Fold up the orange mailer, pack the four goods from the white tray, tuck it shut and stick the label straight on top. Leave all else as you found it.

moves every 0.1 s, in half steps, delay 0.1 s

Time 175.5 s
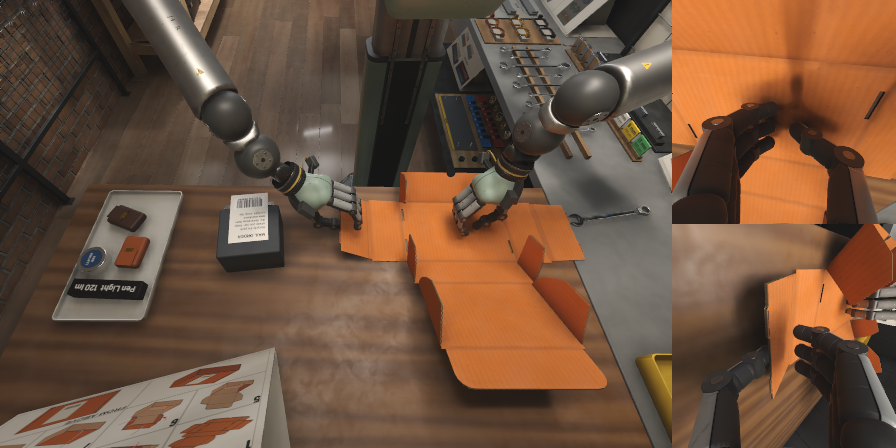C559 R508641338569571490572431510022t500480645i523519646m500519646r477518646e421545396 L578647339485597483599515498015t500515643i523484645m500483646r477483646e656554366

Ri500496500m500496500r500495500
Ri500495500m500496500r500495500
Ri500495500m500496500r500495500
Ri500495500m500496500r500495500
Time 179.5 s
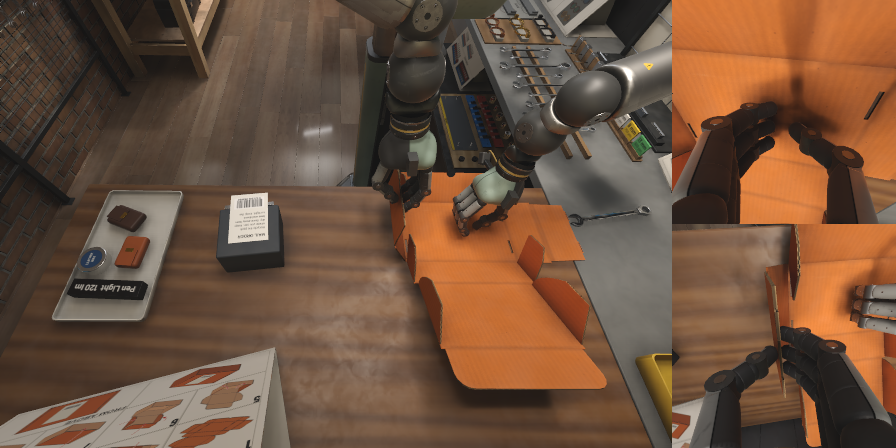C559 R531619338514598486599486502001t500484643i523502646m500503646r477503647e460517361 L578647339485597483599515498014t500515643i523484645m500483646r477483646e657554366

R431524503501494458500i500500499m500501500r500502500e360562609
R449488508499498474500t500496500i500504499m500505500r500506500e412530586
R469448514502506490500t500489501i500514500m500513501r500513501
R502436528517528499500t500483501i500521500m500518501r500518500
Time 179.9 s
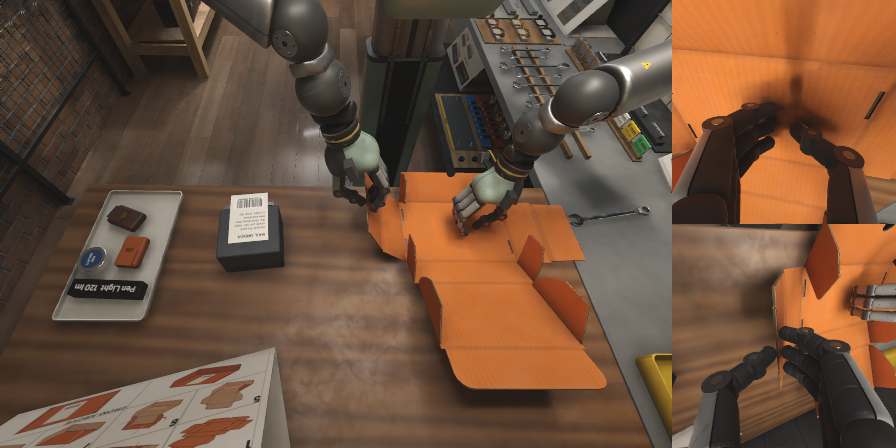C559 R517619339538592486593463504006t500482643i523505645m500505645r477506646e431527382 L578647339485597483599515498015t500515643i523485645m500483646r477483646e657554367

R525450541532552499500t500485501i500519501m500518501r500518500
R541472547539564498500t500492501r500512500
R551492549540566497500i500505501e534484463
R560512554539568493500t500501500e531498462
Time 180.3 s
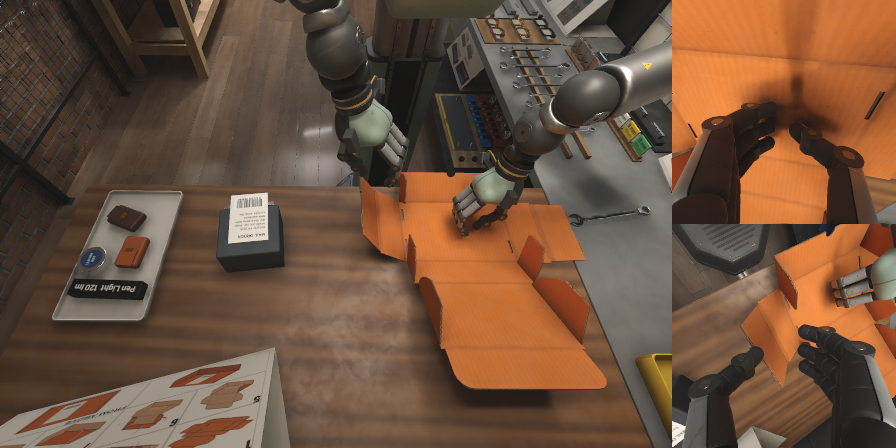C559 R523611348535593494585465461039t500467644i523525646m500524646r477525646e431523382 L578647339485597483599515498015t500515643i523484645m500483646r477483646e656554366

R569526561534568489500t500502500e526518464
R578544566529568482500t500503500e524540465
R582556566524564480500t500503501e527556462
R574560557520556480500t500503501e532564464
